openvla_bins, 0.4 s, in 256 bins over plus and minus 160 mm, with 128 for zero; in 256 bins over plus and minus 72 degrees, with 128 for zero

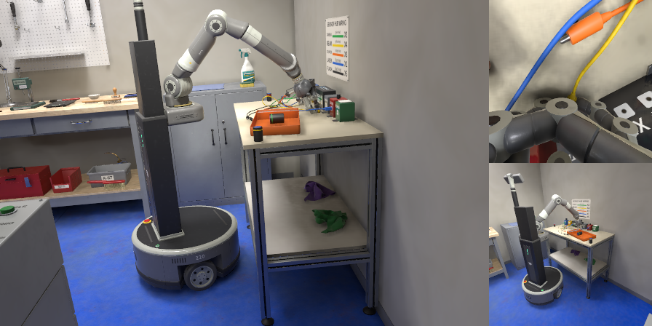R 367 -275 2111, 53 77 34, 36 -57 73, 9, tips 0 -14 166, 30 -53 61, 0 18 176, -30 -54 60. Base. Camera 1274, -8 -95 -30

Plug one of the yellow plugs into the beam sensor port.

128 128 128 128 128 128 21 128 127 125 128 128 128 128 129 130 128 128 128 128 128 128
